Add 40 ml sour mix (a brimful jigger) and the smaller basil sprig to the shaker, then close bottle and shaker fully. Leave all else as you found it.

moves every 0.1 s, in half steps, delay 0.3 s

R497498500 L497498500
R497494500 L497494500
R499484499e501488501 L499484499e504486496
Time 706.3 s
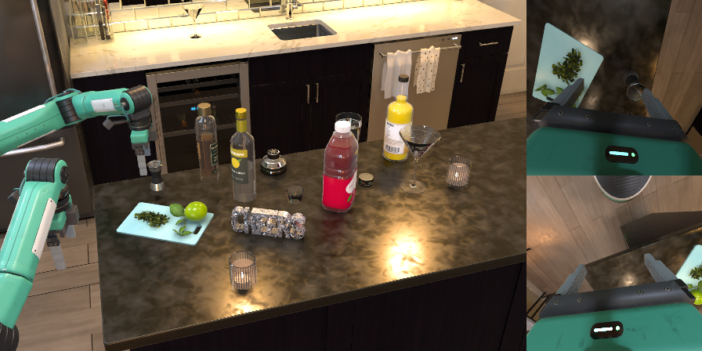C531 R383720528501600500491500600110e369706445 L409729643500600500492500600110e339704698

R499470499e500474500 L497470497e506470497
R496458498e500458500 L496456498e503458497
R496448498e501454501 L496446498e504456496
R496444498e503454503 L497444500e506454495
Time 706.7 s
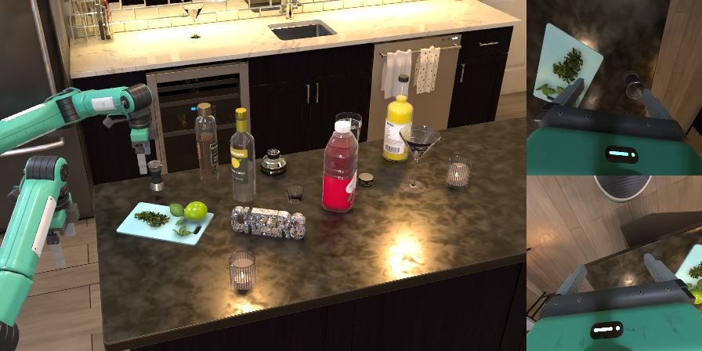C531 R383717528500600500491500600110e369705445 L409727643500600500492500600110e339703698

R497446500e503454503 L499446499e506452495
R497450500e501454501 L499450499e504452496
R499454499e501456501 L499452499e503454497
R499454499e501456501 L497452500e503456497
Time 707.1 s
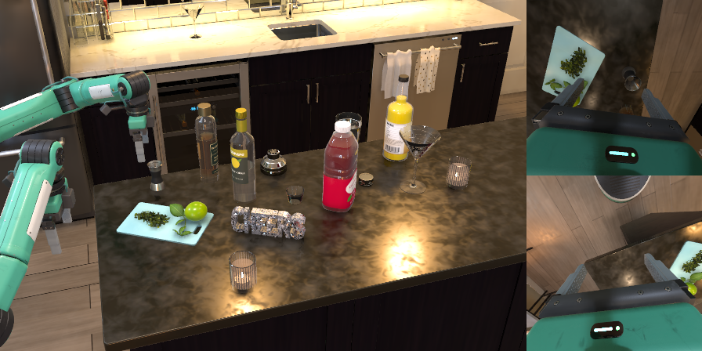C531 R382706528501600500491500600110e369692445 L409715643500600500492500600110e339691698

R497454500e501456501 L496454498e503456497
R497452500e501456501 L496452498e503456497
R496454498e501458501 L497452500e504456496
R496456498e500458500 L497456500e503456497
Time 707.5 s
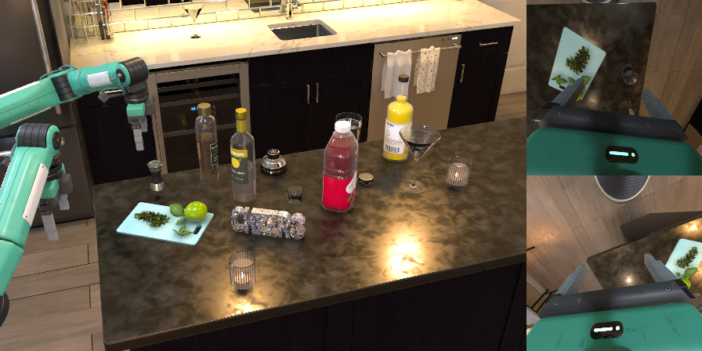C531 R383696528500600500491500600110e369683445 L409705643500600500492500600110e339681698

R497466500e500464500 L499466499e503462497
R499478499e500476500 L497478497e503474497
hold
L497498500
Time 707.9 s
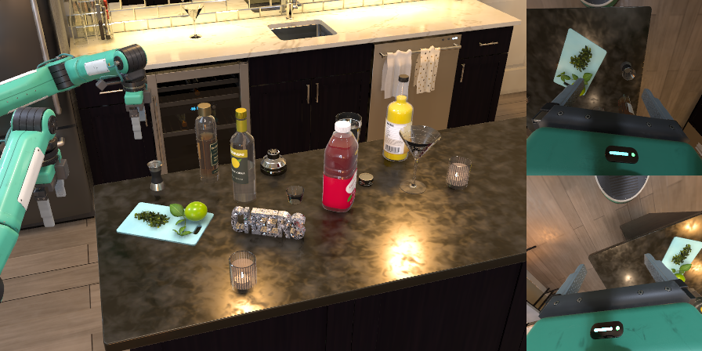C531 R383687528501600500491500600110e369674445 L409696643500600500492500600110e339672698

hold
hold
hold
L479490501e493490507
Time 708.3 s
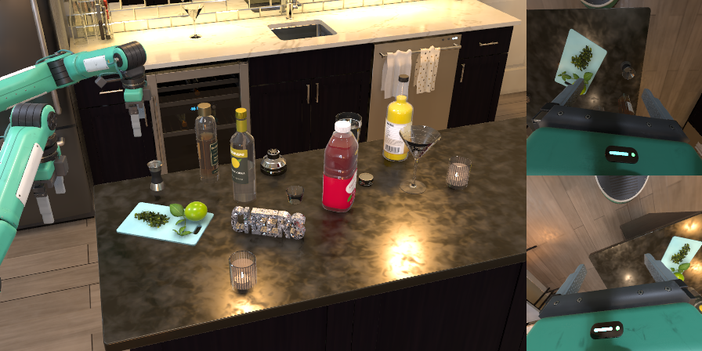C531 R383687528500600500491500600110e369672445 L409696643500600500492500600110e339671698

Re501502499 L456484503e471470522
L423474506e448446535
L396468509e431450543
L384460510e426468544
L386466510e432486539
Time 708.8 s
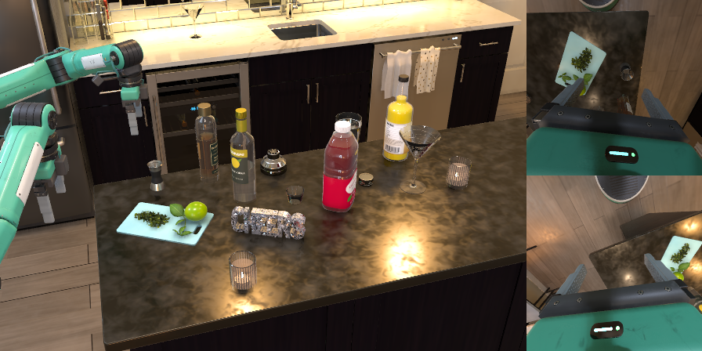C531 R383687528500600500491500600110e369673445 L403694644500600500492500600110e333665703

L412472508
L443480504
L472490499
hold
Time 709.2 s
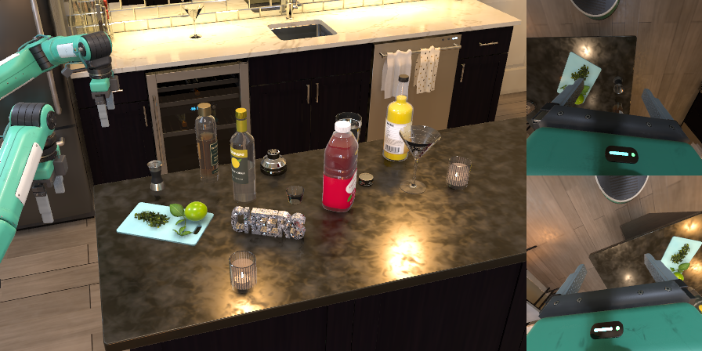C531 R382686528501600500491500600110e369672445 L381687646501600500492500600110e318660711

hold
hold
hold
hold
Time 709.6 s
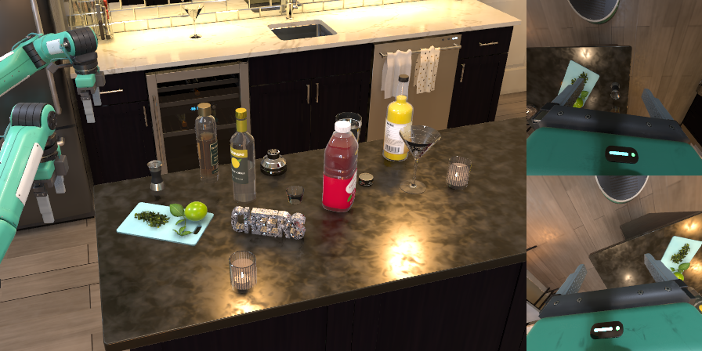C531 R383686528500600500491500600110e369672445 L376686647500600500492500600110e316660712

L496496498
L494496497
L494496497
hold
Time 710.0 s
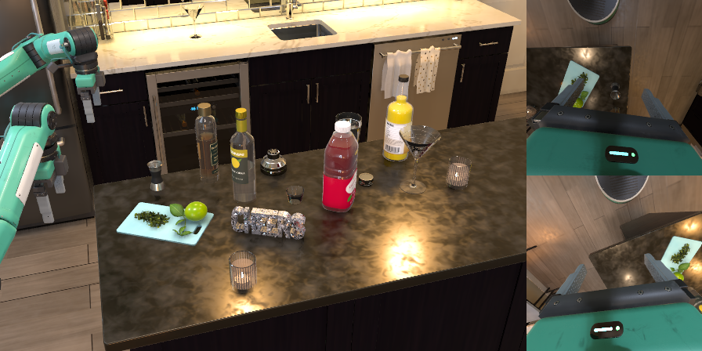C531 R383686528501600500491500600110e369672445 L376686647500600500492500600110e316660712

hold
hold
B499502499
B498506496
B497510492
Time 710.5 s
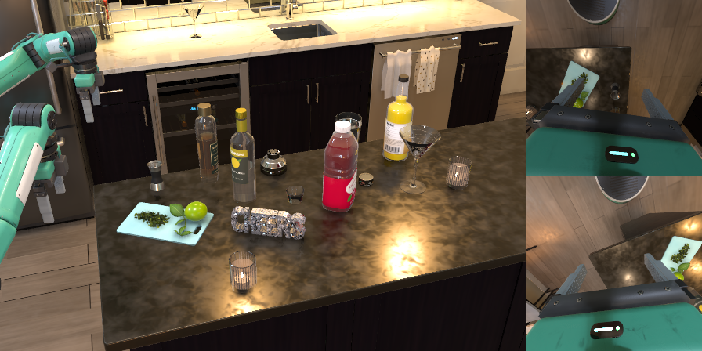C531 R383686528500600500491500600110e369672445 L375685646500600500492500600110e316660712

B495515488
B493520484
B492526480
B491530477
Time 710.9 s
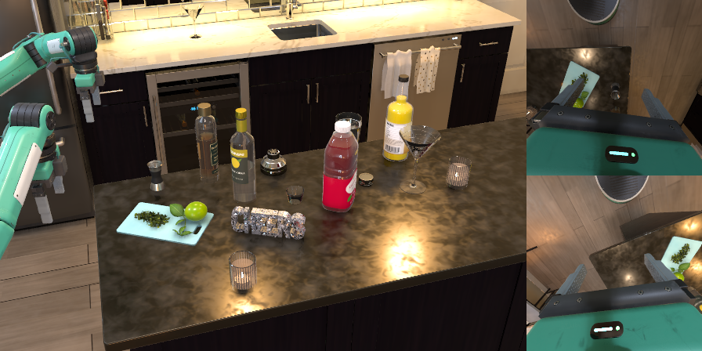C531 R381686528500600500493500600110e365672447 L376685647500600500493500600110e318660715

B489534473
B488539470
B487543466
B485547463
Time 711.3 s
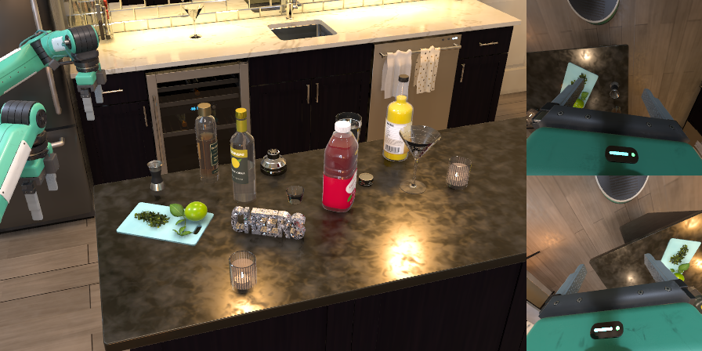C531 R376686531501600500498500600110e356672450 L376685650500600500498500600110e321660720

B484551461
B484555458
B483558455
B482560453
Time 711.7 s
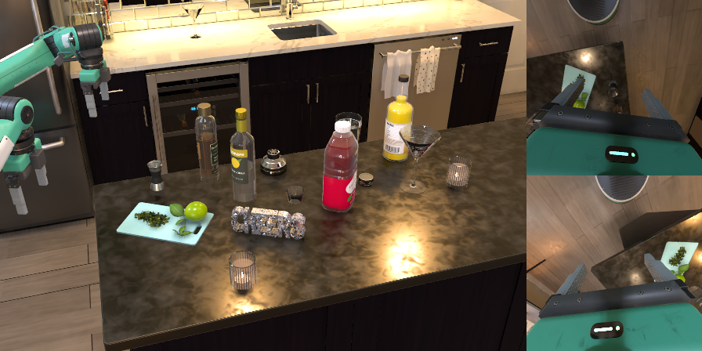C531 R364686539500600500509500600110e333672462 L378685657500600500509500600110e332660734

B481563451
B481566449
B480569447
B479571446
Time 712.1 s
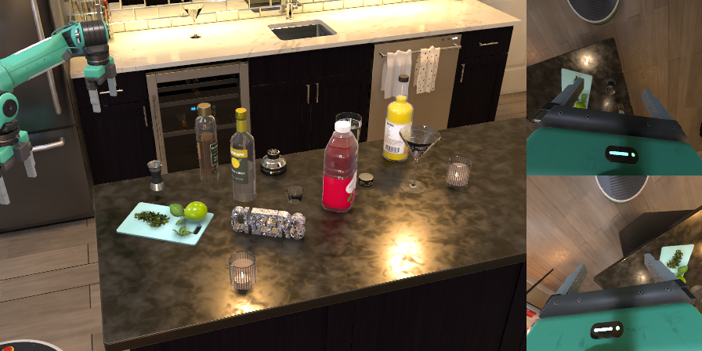C531 R354686548500600500520500598110e316672473 L381685664500600500521500598110e343660744

B479572444
B479573443
B479574443
B479575442
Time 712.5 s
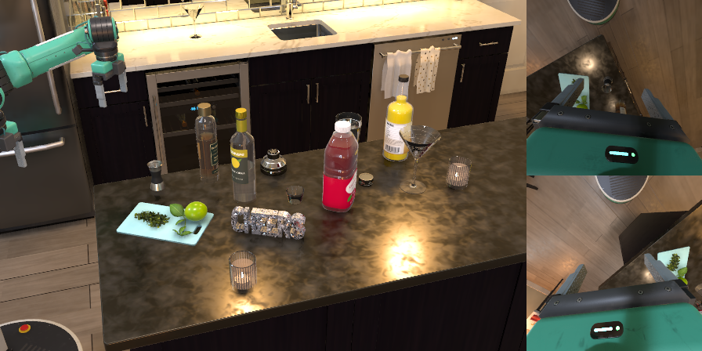C531 R339686564500600500537500593110e287672500 L386685673500600500537500593110e365660761

B479575442
B478575442
B478575443
B479574443
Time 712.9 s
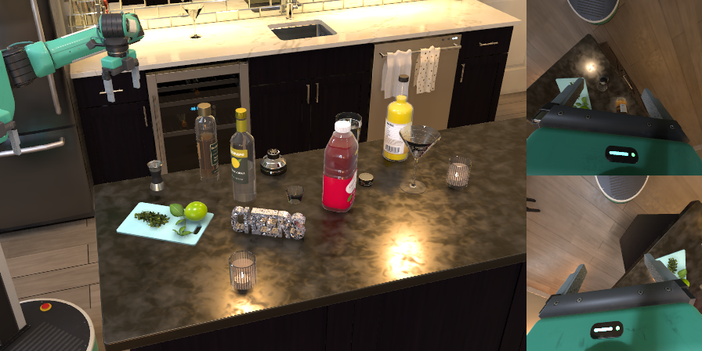C531 R329686582500600500552500585110e266672527 L393685681500600500552500585110e387660771

B480573444
B480571445
B480569446
B480567447
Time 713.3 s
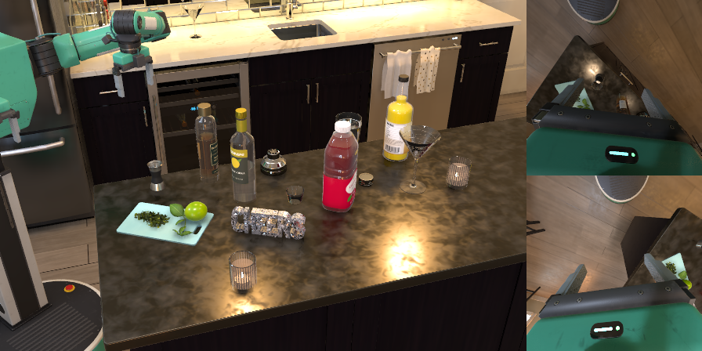C531 R322686599500600500564500577110e254672549 L400685688500600500564500577110e404660776

B481565449
B482563452
B482560454
B483556457
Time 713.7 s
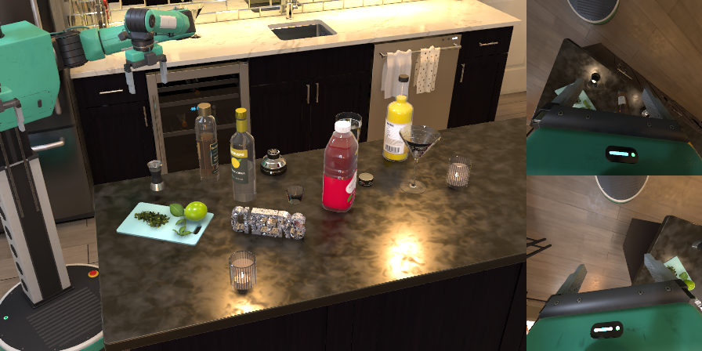C531 R317686617500600500575500566110e242672579 L409685693500600500576500566110e427660779

B484552459
B485549462
R494500500 B486545465
B487541468
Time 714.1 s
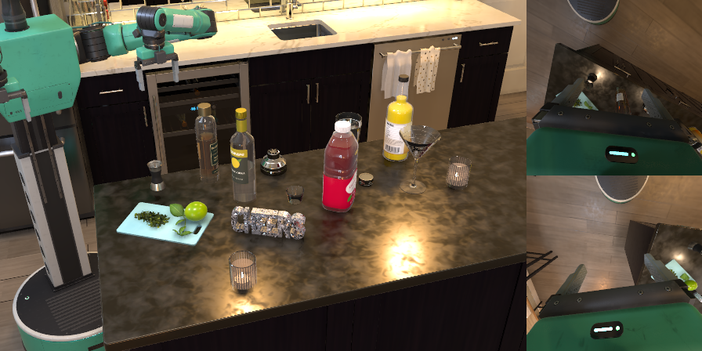C531 R316686636500600499584500554110e235672612 L418685697500600500584500554110e450660779

B489537471
B490532475
B491527479
B492523482
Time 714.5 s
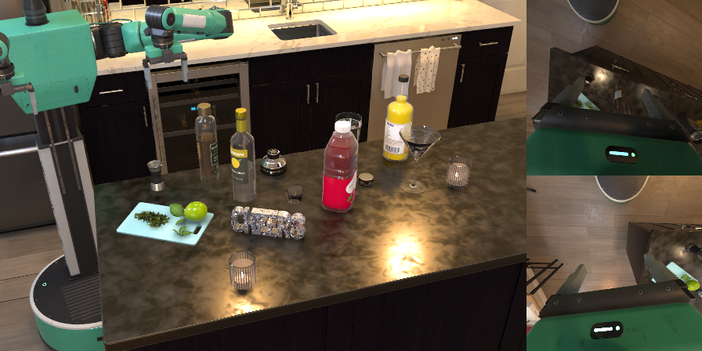C531 R316686648500600499589500545110e234672632 L424685699500600500589500545110e464660778

B494518486
B496513490
B498508494
hold
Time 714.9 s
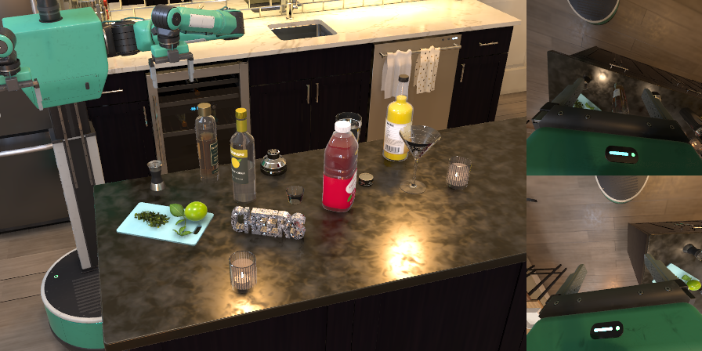C531 R317686655500600499592500540110e234672643 L427685699500600500592500539110e472660776

B500503499
B500507499
B501513499
B502519499
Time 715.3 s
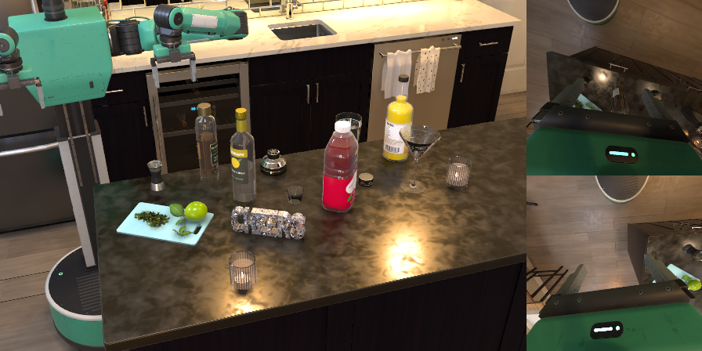C531 R318686657500600499592500538110e234672645 L429685700500600500593500538110e473660775

B502524499
B502529498
B503534498
B504540497
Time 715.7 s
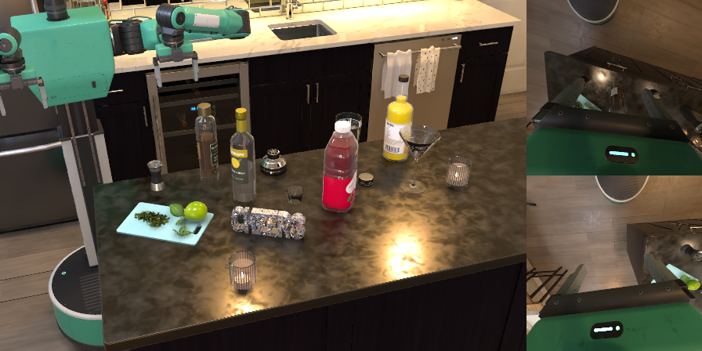C531 R322686658500600500593500538110e241672648 L433685701500600500593500538110e481660777

B504544497
B504548497
B505553497
B505557496
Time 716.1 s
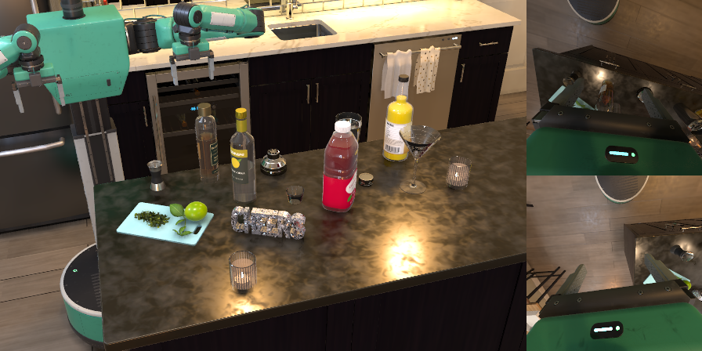C531 R336686663500600500593500537110e255672653 L447685704500600500593500537110e496660781

B505560496
B505563496
B506567496
B507569495
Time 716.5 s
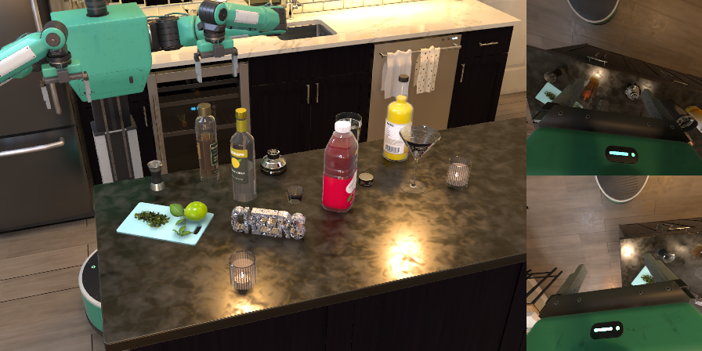C531 R354686668500600500593500536110e270672658 L465685709500600500593500536110e512660784

B507571495
B506573495
B506574495
B507575495
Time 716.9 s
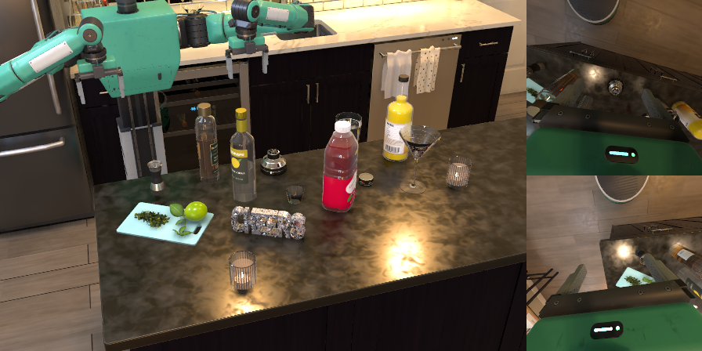C531 R379686676500600499594500535110e295672667 L491685715500600500594500535110e538660790

B507576495
B507576495
B507576495
B507575496
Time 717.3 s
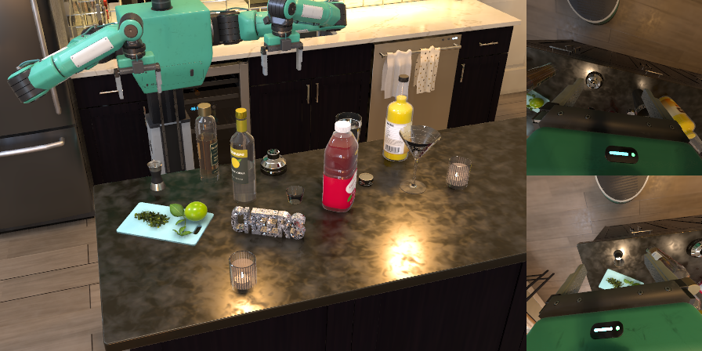C531 R407686684500600499594500534110e323672676 L520685722500600500594500534110e568660796

B506574495
B506572495
B506571495
B506568496
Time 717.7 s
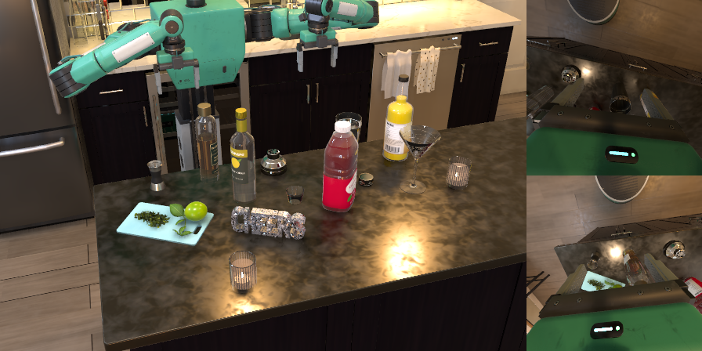C531 R436686692500600500595500533110e352672685 L550685728500600500595500532110e599660801

B506565496
B506562496
B506560496
B505556496
